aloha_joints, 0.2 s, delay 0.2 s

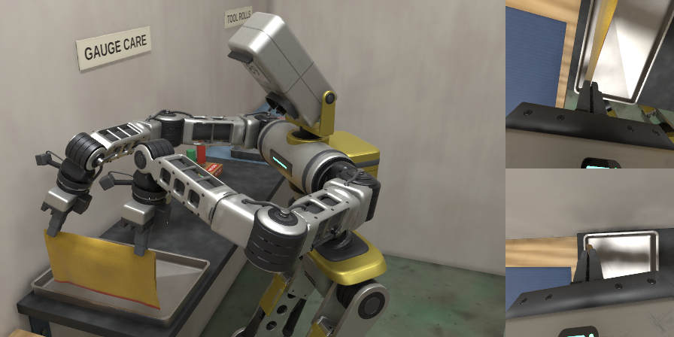R joints 99 -1 -88 46 -111 91 -102, 634 -44 1027, 40 -22 -89, -53 -85 -3, 2. L joints 98 34 -81 98 -87 92 -157, 474 100 1025, 18 -12 -98, -67 -75 -3, 2. Torso joints 369. Base. Camera 594 951 1553, -36 -85 -39, -92 39 1
[1.717, 0.591, -1.408, 1.719, -1.527, 1.614, -2.733, 0.02, 1.736, -0.016, -1.538, 0.809, -1.934, 1.582, -1.777, 0.02, 0.369, 0.000, 0.000, 0.000]

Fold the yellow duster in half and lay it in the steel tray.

[1.675, 0.495, -1.513, 1.897, -1.714, 1.579, -2.491, 0.05, 1.638, 0.313, -1.563, 1.356, -2.028, 1.473, -1.485, 0.04, 0.369, 0.000, 0.000, 0.000]
